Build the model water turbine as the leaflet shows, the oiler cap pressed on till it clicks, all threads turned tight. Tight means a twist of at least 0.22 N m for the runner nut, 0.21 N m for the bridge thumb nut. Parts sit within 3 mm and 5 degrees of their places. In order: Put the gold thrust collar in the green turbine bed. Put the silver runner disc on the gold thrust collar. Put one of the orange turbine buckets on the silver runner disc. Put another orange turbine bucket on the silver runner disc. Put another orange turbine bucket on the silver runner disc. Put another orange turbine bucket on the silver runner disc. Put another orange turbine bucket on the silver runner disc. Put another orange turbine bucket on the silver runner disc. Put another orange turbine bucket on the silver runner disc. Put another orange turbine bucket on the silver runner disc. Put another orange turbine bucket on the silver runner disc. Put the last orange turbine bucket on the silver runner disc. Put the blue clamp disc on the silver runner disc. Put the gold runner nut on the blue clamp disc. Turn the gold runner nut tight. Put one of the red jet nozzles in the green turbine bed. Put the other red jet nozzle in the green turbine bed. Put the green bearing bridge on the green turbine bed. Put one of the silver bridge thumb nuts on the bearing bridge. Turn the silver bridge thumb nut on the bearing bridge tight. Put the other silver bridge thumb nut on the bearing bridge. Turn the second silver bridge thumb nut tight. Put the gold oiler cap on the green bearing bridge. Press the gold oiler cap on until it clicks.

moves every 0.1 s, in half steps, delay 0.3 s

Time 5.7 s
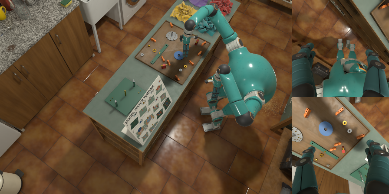C565 R579823497501600500512500401126t500425646i512574647m488574647e628781551 L621822411500600501488499599126t500575645i512426647m488426647e645778342

hold
E510500
E535500
E565500
E585499
E585499
E564499
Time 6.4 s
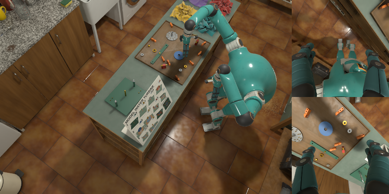C565 R579823497501600500512500401126t500425646i512574647m488574647e628781551 L621822411500600501488499599126t500575645i512426647m488426647e645778342

hold
hold
hold
hold
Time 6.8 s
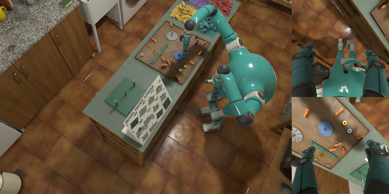C565 R579823497501600500512500401126t500425646i512574647m488574647e628781551 L621822411500600501488499599126t500575645i512426647m488426647e645778342

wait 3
L500500498
L495504488502500500500
L488510471504502500500
L483518451506504500500e511540457
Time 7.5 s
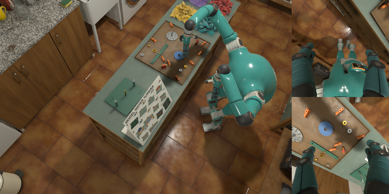C565 R579823497501600500512500401126t500425646i512574647m488574647e628781551 L621822411500600501488499599126t500575645i512426647m488426647e645778341

L480524433506504500500e519554445
L479530415506502500500e532558438
L482534403504500500500e546556437
L489538396e556554438
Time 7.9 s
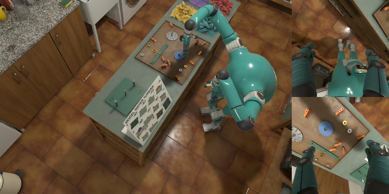C565 R579823497501600500512500401126t500425646i512574647m488574647e628781551 L617826401500600505490495599126t500575645i512426647m488426647e648786333

L499540396498498500500e563548446
L508536399494498500500e567536456
L512530409492498501500e564526466
L513522427492498501500e553518477
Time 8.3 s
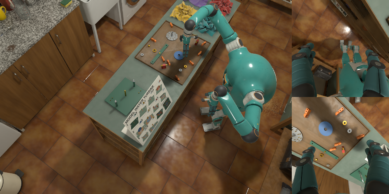C565 R579823497501600500512500401126t500425646i512574647m488574647e628780551 L615834379500600507489493599126t500575645i512426647m488426647e660798320

L513514449492498501500
L508508471
hold
hold
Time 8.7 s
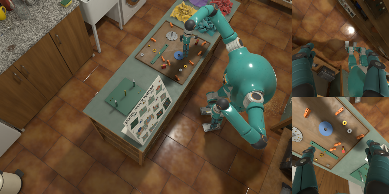C565 R579823497501600500512500401126t500425646i512574647m488574647e628781551 L618839362500600501488499599126t500575645i512426647m488426647e672802314

hold
R500502500
R504508496500498500500
R509518491502494498500e492514505
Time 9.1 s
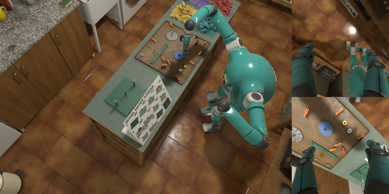C565 R579823497501600500512500401126t500425646i512574647m488574647e628781551 L618839361500600500488500599126t500575645i512426647m488426647e673802314

R513530489502490498500e484526507
R517540487502486496500e483534509
R523544485500484496500e483538511
R527546486500484498500e483544513
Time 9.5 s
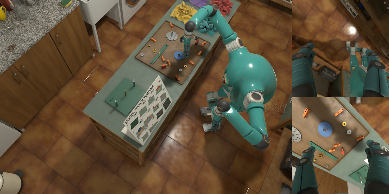C565 R581827496502600501516501401126t500425646i512574647m488574647e626784552 L618839361499600500488500599126t500575645i512426647m488426647e673802314

R529546488500486500500e487546517
R530544492498486500500e489548517
R528536494498486502500e493542516
R526532496498490502500e495538514
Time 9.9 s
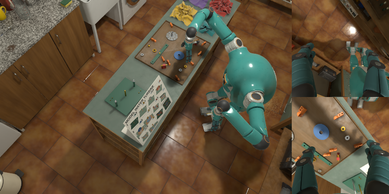C565 R587837493503600502527501404126t500425646i512574647m488574647e623793555 L618839361500600500488500599126t500575645i512426647m488426647e673802314

R522526499498492502500e497534512
R516518501498494502500e499528510
R510510499
R504504500500498500500
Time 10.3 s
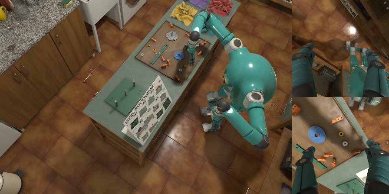C565 R593844492501600501535500406126t500425646i512574647m488574647e621801558 L618839361500600500488500599126t500575645i512426647m488426647e673802314

R500502500
hold
hold
R500516500t500501500i500499500m500499500
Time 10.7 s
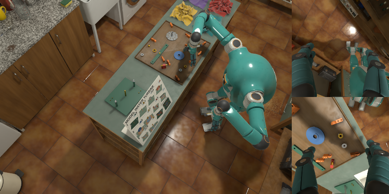C565 R594845492500600500537500407126t500425646i512574647m488574647e621803559 L618839361500600500488500599126t500575645i512426647m488426647e673802314

R500536500t500510500i500490500m500490500
R500554500t500512500i500488500m500488500
R500564498t500511499i500489499m500489499
R500562498t500508499i500490499m500490499
R500550500t500506500i500489500m500489500
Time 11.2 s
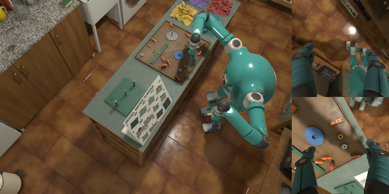C565 R594850492501600500537500407119t500431646i512567647m488567647e621806560 L618839361500600500488500599126t500575645i512426647m488426647e673802314

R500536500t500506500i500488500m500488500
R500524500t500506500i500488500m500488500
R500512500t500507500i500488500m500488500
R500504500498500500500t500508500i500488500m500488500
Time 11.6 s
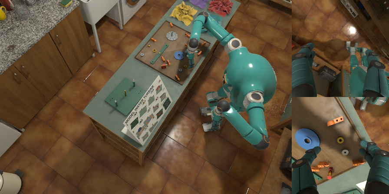C565 R594863492501600500537500407095t500442646i512554647m488554647e621810561 L618839361500600500488500599126t500575645i512426647m488426647e673802314

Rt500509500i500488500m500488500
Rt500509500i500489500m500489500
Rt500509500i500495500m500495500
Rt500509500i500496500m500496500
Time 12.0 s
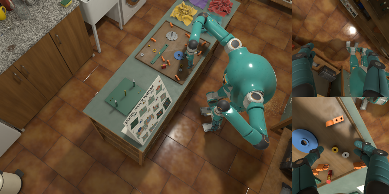C565 R594865492501600500537499407072t500450646i512539647m488539647e621811561 L618839361500600500488500599126t500575645i512426647m488426647e673802314

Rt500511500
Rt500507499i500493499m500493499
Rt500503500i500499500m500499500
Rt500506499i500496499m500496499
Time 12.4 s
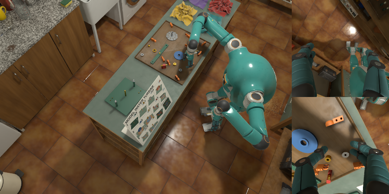C565 R594865491501600499537499407053t500461646i512532647m488532647e621811561 L618839361500600500488500599126t500575645i512426647m488426647e673802314

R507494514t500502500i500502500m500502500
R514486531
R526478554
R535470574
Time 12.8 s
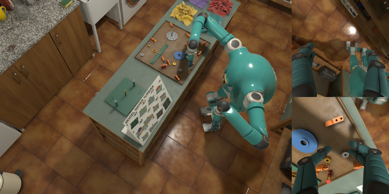C565 R594865492501600499537499407042t500469645i512528646m488528646e622810562 L618839361500600500488500599126t500575645i512426647m488426647e673802314

R540464586
R540462590
R542460590502500500500
R542460590
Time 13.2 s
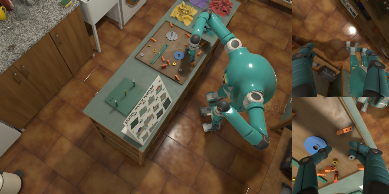C565 R600859505500600499537499407043t500469645i512530646m488530646e638806573 L618839361500600500488500599126t500575645i512426647m488426647e673802314

R542462590
R540464588
R533470572e581494509
R523478553e557502506
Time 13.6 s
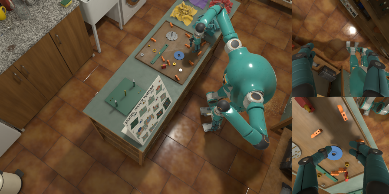C565 R609850525500600500537500407043t500469645i512530646m488530646e663801581 L618839361500600500488499599126t500575645i512426647m488426647e673802314

R514486531
hold
hold
R498500500500500500500
